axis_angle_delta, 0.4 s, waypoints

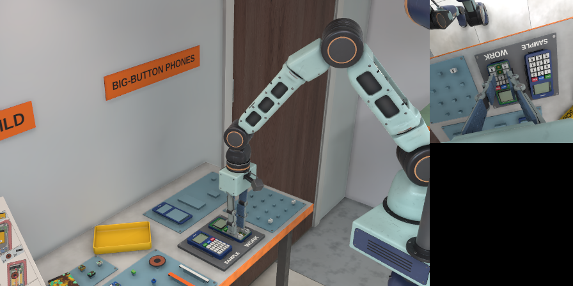R 397 272 43, 0 0 -100, -18 98 0, 28. Base. Camera -467 1121 898, 67 -59 -44, -66 -75 0

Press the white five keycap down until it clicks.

position: 0.0 0.0 0.2
base: 0.0 0.0 0.0
